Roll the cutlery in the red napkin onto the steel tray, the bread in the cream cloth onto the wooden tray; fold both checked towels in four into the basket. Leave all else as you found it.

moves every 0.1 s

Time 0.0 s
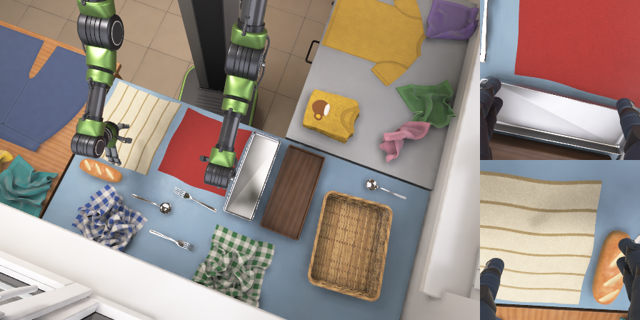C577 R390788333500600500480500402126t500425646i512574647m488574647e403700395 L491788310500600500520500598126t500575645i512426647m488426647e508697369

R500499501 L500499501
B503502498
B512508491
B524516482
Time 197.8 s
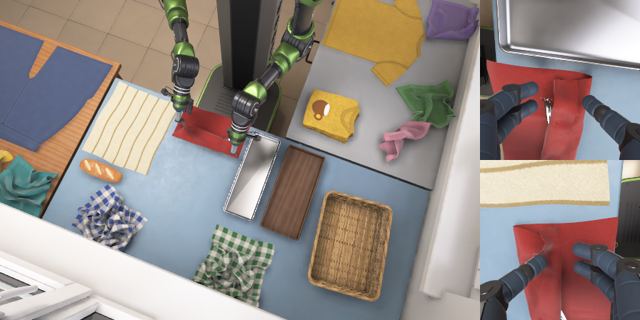C577 R447801368494599484535517592030t500476645i512523647m488523646e439751477 L503799338499600500468500405050t500534646i512467647m488467647e558754424

R492500486 L492500486 B488502500
R493500487 L492499487 B489502500
R493500487 L493500487 B490501500
R494499489 L494499489 B491501500
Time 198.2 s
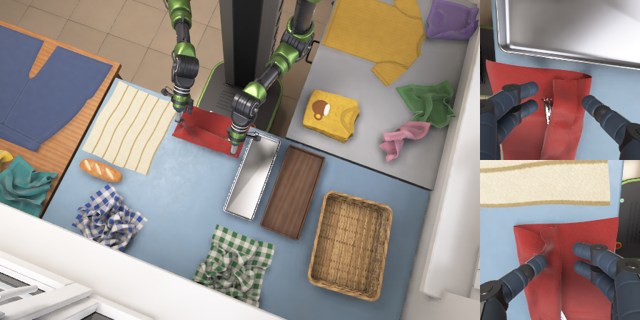C577 R447801368494599484535517592030t500476645i512523647m488523646e444752478 L503799338499600500468500405050t500534646i512467647m488467647e558755424

R494499490 L494499491 B492501500
R495499492 L495500492 B493501500
R496500494 L496500493 B494501500
R497500495 L497499494 B496501500
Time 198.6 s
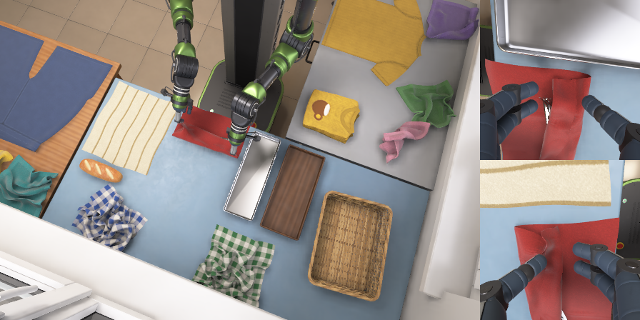C577 R447801368494599484535517592030t500476645i512523647m488523646e447753478 L502799337499600500468500405050t500534646i512467647m488467647e557755424

R498500496 L498499496 B497501500
R498499497
L499500499
hold
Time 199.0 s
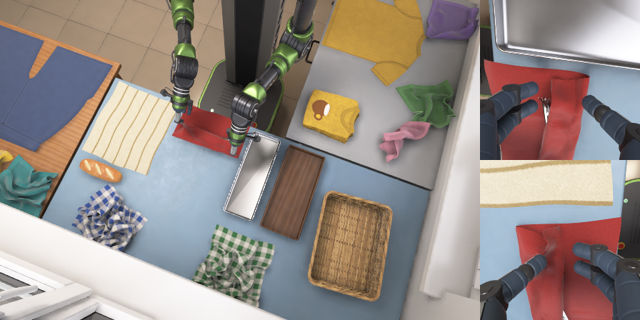C577 R447801367494599484535517592030t500476645i512523647m488523646e447753478 L502799337499600500468500405050t500534646i512467647m488467647e557755424

hold
hold
hold
R500500500501500500500 L501500502498500501500t500499500
R499500500 L501501503495500502500
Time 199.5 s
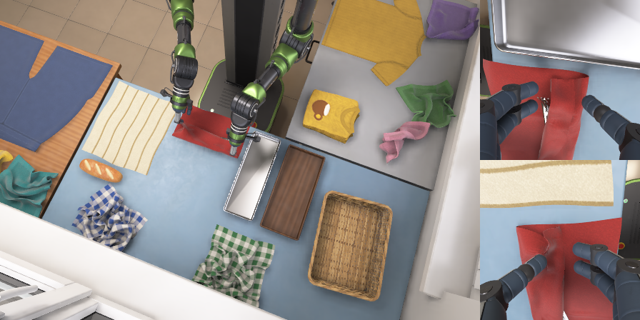C577 R447801367494599484535517592030t500476645i512523647m488523646e448753478 L502799337499600499468499405049t500534646i512467647m488467647e557755424

R498501498503500499500 L502503505491501503500t500495499i500503499m500504499
R497501498504500498500t500499500 L502505507488501504500t500497500i500503500m500503500
R496502497504500498500 L502506508486501505500t500495499i500504500m500504500
R496502497504500498500 L502506508485501505500t500498500
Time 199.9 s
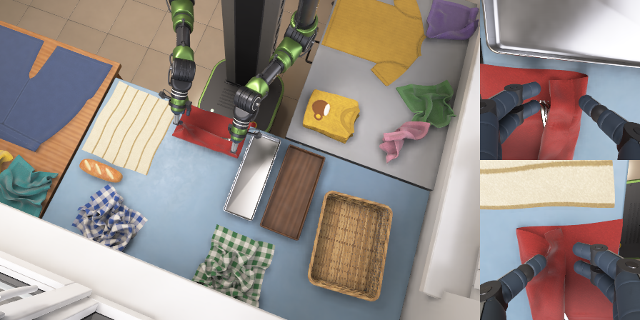C577 R446802366496599488535512593030t500475645i512523647m488523646e448754475 L502801338495599487467486407042t500530645i512471646m488471646e562754430

R496502497505500498500 L502507508485501505500t500497500m500502500
R496502497505500499500 L502507508485501505500t500492499i500505499m500506499
R496501496505500499500 L503507508484501505500t500498500i500502500m500502500
R495501496505500499500i500501500m500501500 L503507507484501506500t500494499i500506499m500506499
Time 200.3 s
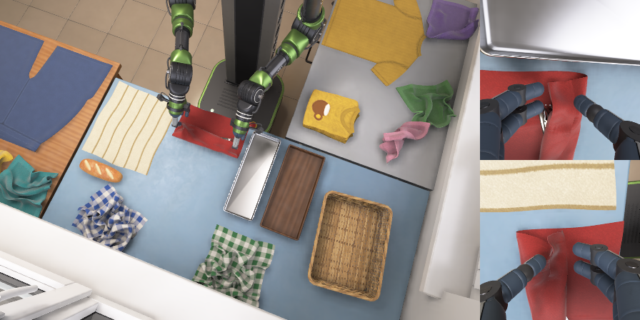C577 R444803365497600494535507593030t500475645i512523647m488523646e449754471 L503803340489595471468469410034t500525645i512474646m488474646e569752437

R496502497505500498500 L502507507484501506500t500500501i500500501m500500501
R496502497505500498500 L502507507485501505500t500502501i500499501m500499501
R496503497 L501507507487501504500t500503501i500499501m500499501
R497504498503500499500 L501508506490502504500
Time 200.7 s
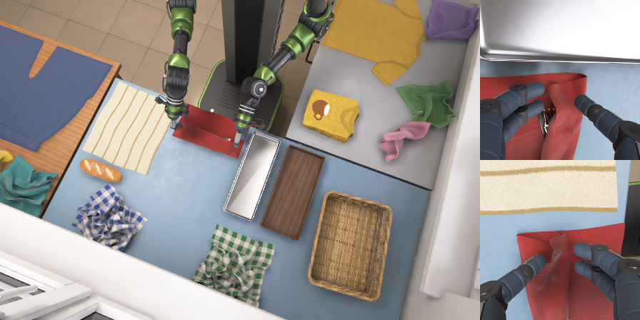C577 R443804364499600498535502594031t500475645i512524647m488524646e450755467 L504805341484589457469454417034t500526645i512474647m488474647e575749442

R498506499 L500509504i500501500
R499507500 L500511503
R500508500 L499510500
R500508501 L499509497499500500500
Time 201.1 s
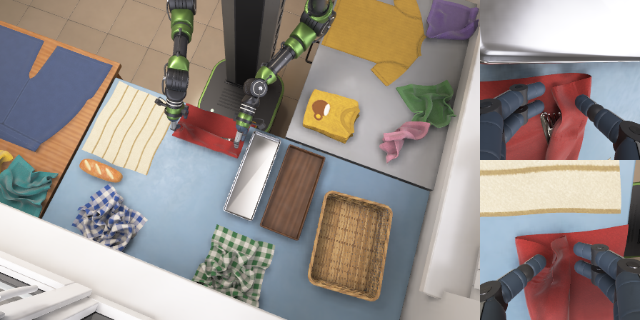C577 R443806363500600500535500594031t500475645i512524647m488524646e450755466 L503809342482587454469450419034t500526645i512475647m488475647e577749443

R500509501 L497507494
R500509501 L497505491
R500509501 L496504490
R500508501 L496502489
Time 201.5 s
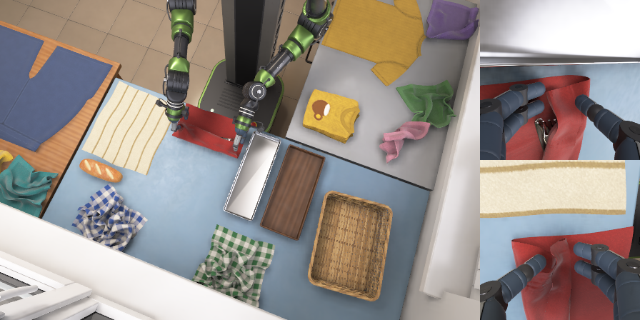C577 R443808364500600500535500594031t500475645i512524647m488524646e450755466 L503810339482587453469450419034t500526645i512475647m488475647e574750442

R500507501 L495501489
R500506500 L496500489
R500505500 L496499489
R500505500 L496499489
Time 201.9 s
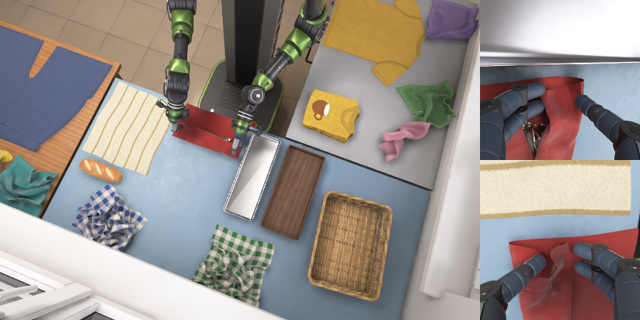C577 R443811363500600500535500594031t500475645i512524647m488524646e450755466 L501811335482587453469450419034t500526645i512475647m488475647e572751439

R500505501 L497499490
R500504501 L497500493
hold
L499499498
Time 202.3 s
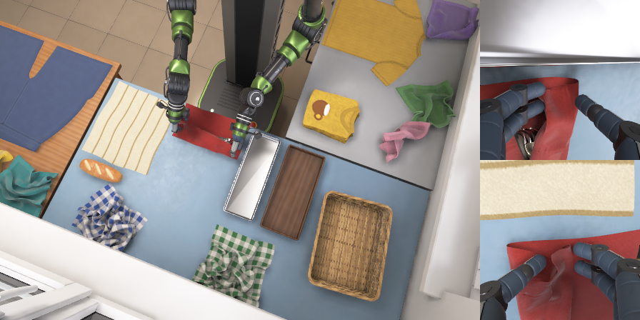C577 R443812363500600500535500594031t500475645i512524647m488524646e450755466 L500811333482587453469450419034t500526645i512475647m488475647e569752438

hold
hold
hold
hold
hold
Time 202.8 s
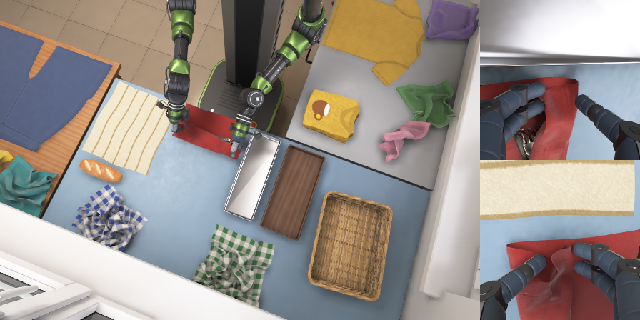C577 R443812363500600500535500594031t500475645i512524647m488524646e450755466 L500811333482587453469450419034t500526645i512475647m488475647e569752438

hold
L501499502
hold
hold
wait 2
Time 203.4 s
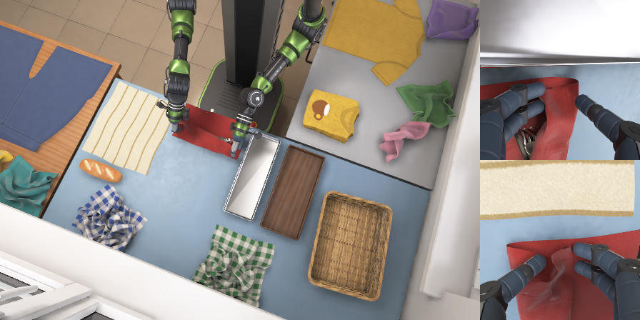C577 R443812363500600500535500594031t500475645i512524647m488524646e450755466 L500810333482587453469450419034t500526645i512475647m488475647e569752438

L499500499504499498500
L499501498509499496500
L498501498513500495500
L498502498515500495500
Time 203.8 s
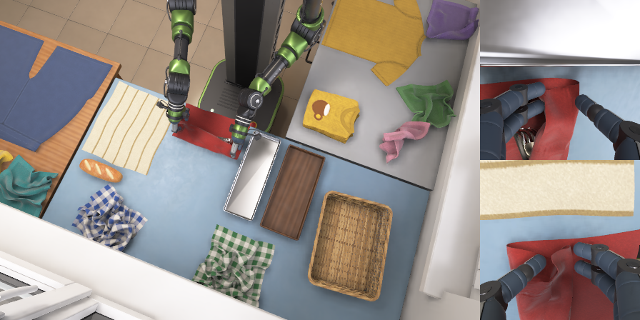C577 R443812364500600500535500594031t500475645i512524647m488524646e450755466 L500811332485590459468457416034t500526645i512475647m488475647e567752436

L498502498515501495500
L498502499514501495500
L499501499514501495500
Ri500499500 L499501499513500495500t500499500i500501500m500501500
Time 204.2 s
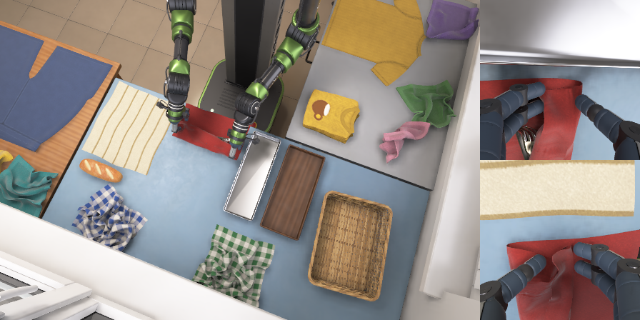C577 R443812363500600500535500594031t500475645i512524647m488524646e450755466 L500812332490596474466472410034t500526645i512475647m488475647e563754431

Rt500504499i500496499m500497499 L500501500509500496500t500493498i500505498m500506498
Rt500503500i500497500m500497500 L500500501t500487496i500510497m500510497
Rt500503499i500498499 L501500503502500499500t500484494i500513496m500513496
Rt500506498i500495499m500495499 L501500503t500492498i500507499m500507499
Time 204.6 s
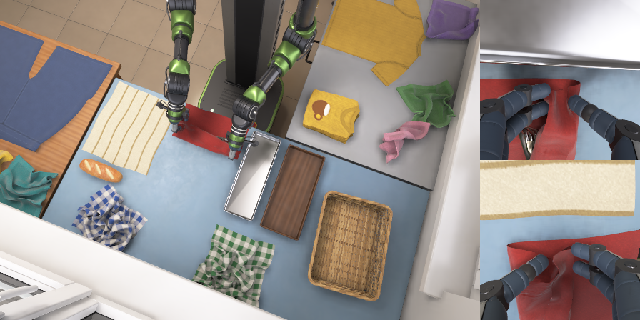C577 R443812363500600500535500594026t500478645i512521646m488522646e450755466 L500812332493598482465480408020t500518643i512481645m488481645e560754428

Rt500499500i500499500m500500501 L501500504t500500501i500501501m500501501
Rt500503499i500497499m500497499 Lt500502502i500500501m500500501
Rt500499502i500499501m500498501 L501500503
Rt500500501i500499500m500498499 L501500503t500499500i500502500m500502500
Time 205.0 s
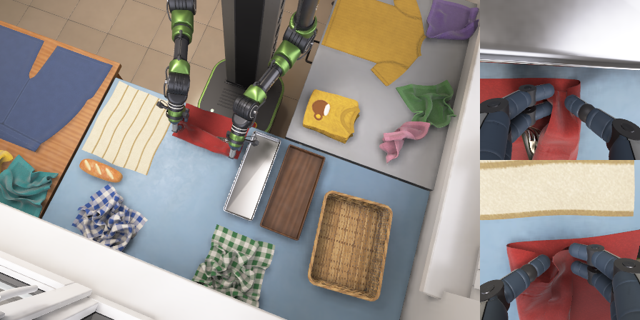C577 R443812363500600500535500594021t500481644i512518646m488519646e450755466 L500813333493598482465481408012t500514643i512485645m488485645e561754429

Rt500505499i500496499m500495499 L502500504t500498500i500502500
Rt500504500i500496500m500496500 L502500504i500502500m500502500
Ri500497501 L501500504t500498500i500502500m500502500
Rt500502501i500498501m500497501 L501500504t500497500i500503500m500503500
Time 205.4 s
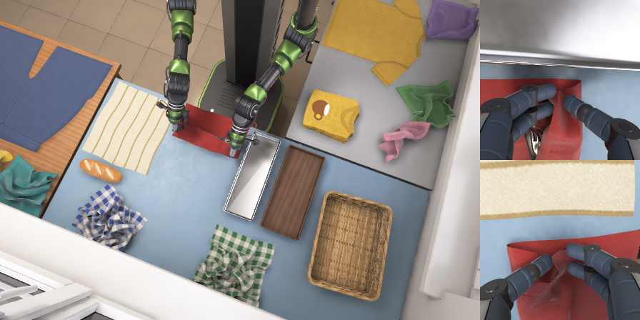C577 R443812363500600500535500594014t500484645i512515646m488515646e450755466 L500813334493598482465481408008t500512643i512487645m488487645e561754429

Rt500503501i500496501m500497501 L501500504
Rt500504500i500495500m500496500 Lt500497499i500503499m500503499
Rt500504500m500496500 L501500503t500496499i500503499m500504499
Rt500504499i500496499m500496499 L501500503i500503499
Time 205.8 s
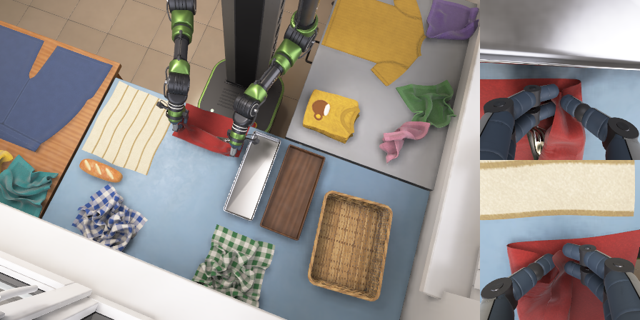C577 R443812363500600500535500594007t500487645i512511647m488511647e450755466 L501813335493598482465481408001t500509642i512490644m488490644e562754430

Rt500509496i500493497m500492497 L502500504i500503500
Rt500514493i500488495m500488495 Lt500497500i500503500m500502500
Rt500513493m500489495 L501500503i500503500m500503500
R500500500t500509496 Lt500497499i500503499
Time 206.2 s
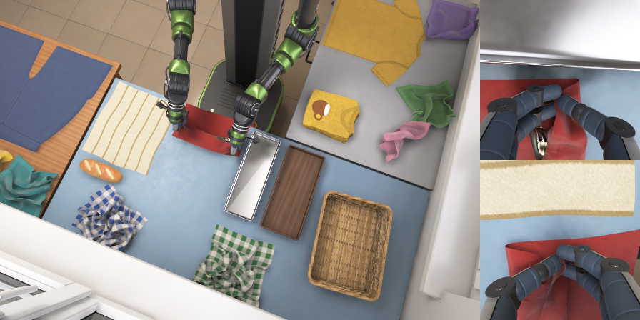C577 R443812363500600500535500594000t500494642i512505644m488506645e450755466 L501813335493598482465481408000t500506642i512493644m488493644e562754431

Lt500496498i500503499m500504499
Lt500495498i500503499m500505498
Li500503499
Rt500509496
Lt500495498i500503499m500506498
Lt500494498
Li500504499
Lt500493497m500507497
Li500505499m500508497
Lt500492496i500505498
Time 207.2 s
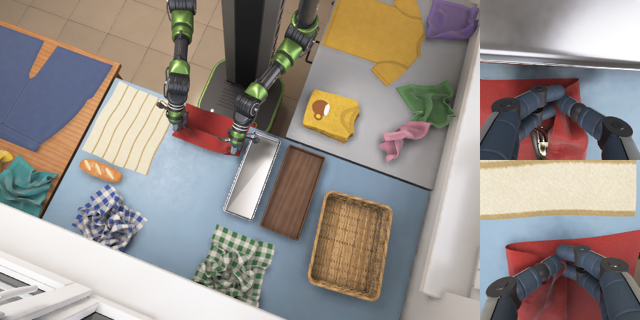C577 R443812363500600500535500594000t500495642i512505644m488506645e450755466 L501813336493598482465481408000t500505642i512497644m488493645e562754431

Lm500509497
Li500505498
R501499501 Lt500491496
R501498502 Lm500510496
Li500506498
Lt500490495
Li500506497
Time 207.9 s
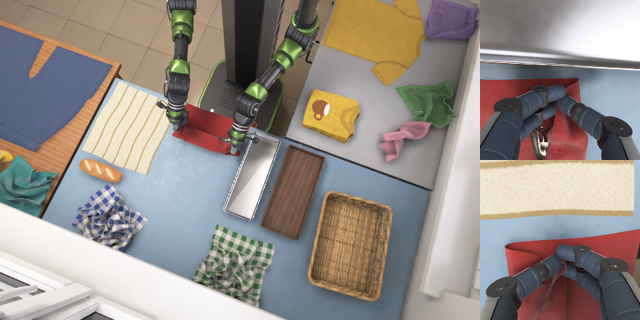C577 R443812364500600500535500594000t500495642i512505644m488506645e450755466 L501813336493598482465481408000t500505643i512498644m488493645e562754431

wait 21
R501498502 L501497502
R501496503 L502495503500499500500
R502493505 L502491504500498500500
R502491507 L503489505
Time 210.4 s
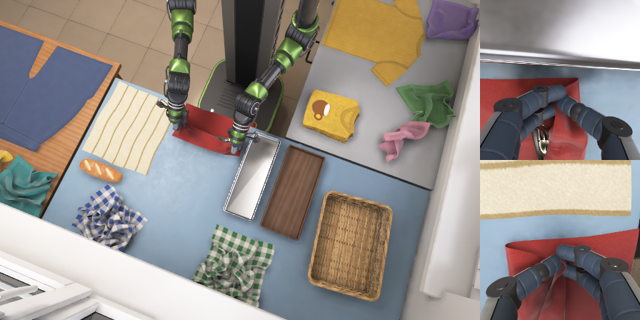C577 R443811364500600500535500594000t500495642i512505644m488506645e450755467 L501812336494598482466481408000t500505643i512498644m488493645e563754431

R503490509 L503488507501498501500
R504489510 L504488508501498501500
R505490512 L504488509
R505491514 L504489509500499500500
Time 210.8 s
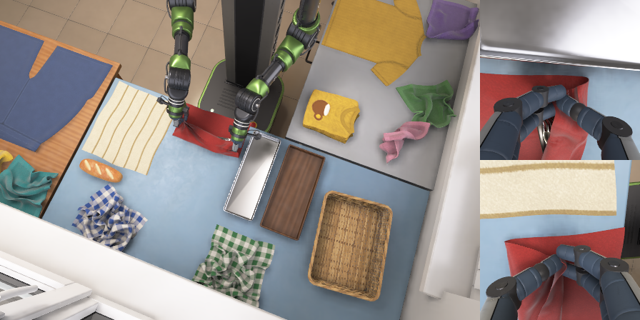C577 R444809366500600500535500594000t500495642i512505644m488506645e449755470 L502809338493598483468481407000t500505643i512498644m488493645e564753433

R505493513 L504491509
R504494511 L503493508
hold
L501497503
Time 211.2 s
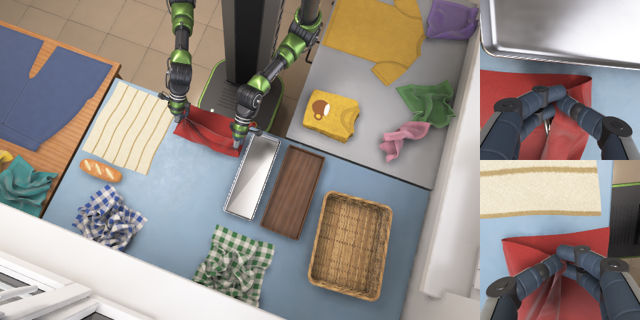C577 R445807370500600500535500594000t500495642i512505644m488506645e449754473 L503806340493598482468481407000t500505643i512498644m488493645e566753434

hold
R500499501
hold
hold
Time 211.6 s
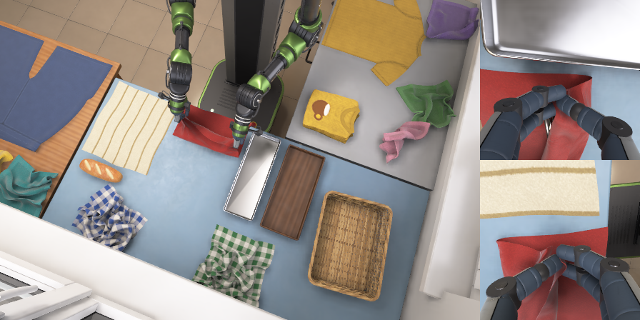C577 R445806370500600500535500594000t500495642i512505644m488506645e449754473 L503806341493598483468481407000t500505643i512498644m488493645e566753435

hold
hold
hold
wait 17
R502500504 L502500503
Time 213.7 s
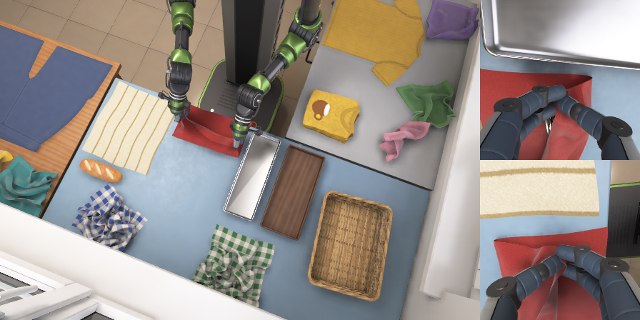C577 R445806370500600500535500594000t500495642i512505644m488506645e449754473 L503806341493598483468481407000t500505643i512498644m488493645e566753435

R503500507 L503500506
R504500512 L504500510
R506500515 L505500514
R507500518 L506500516
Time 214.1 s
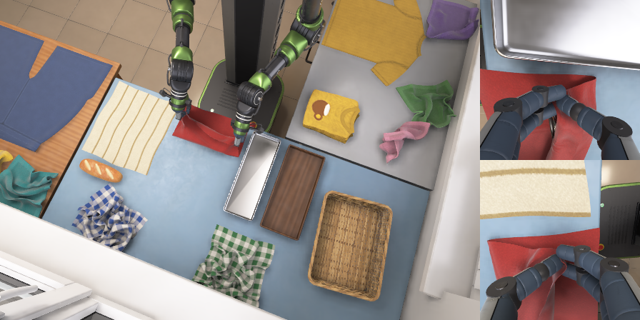C577 R446806373500600500535500594000t500495642i512505644m488506645e449753476 L504806343493598483468481407000t500505643i512498644m488493645e568752436

R507500519 L507500517
R507500520 L507500517
R507501519 L507500517
R507500519 L507500517
